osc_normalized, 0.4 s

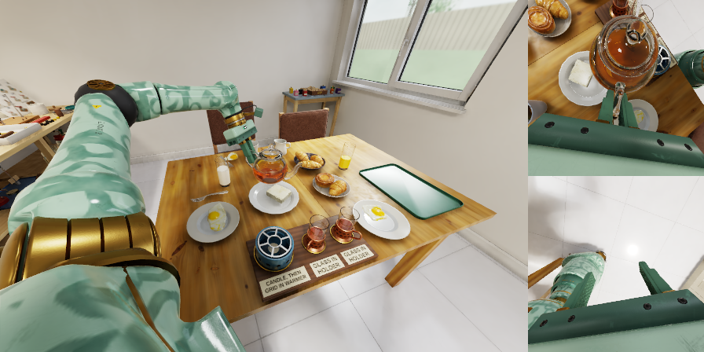R 359 -400 233, 1 1 -100, 12 -99 -1, 78. L 481 487 253, 13 -41 -90, -95 -32 1, 10. Base. Head 48 36. Camera 157 65 565, 54 60 -59, 74 -67 0

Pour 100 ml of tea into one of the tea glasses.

[0.000, 0.000, 0.000, 0.000, 0.000, 0.000, -0.42, 0.002, -0.002, -0.001, 0.008, -0.005, 0.001, 1.00, 0.212, -0.124, -0.244, 0.000, 0.000]
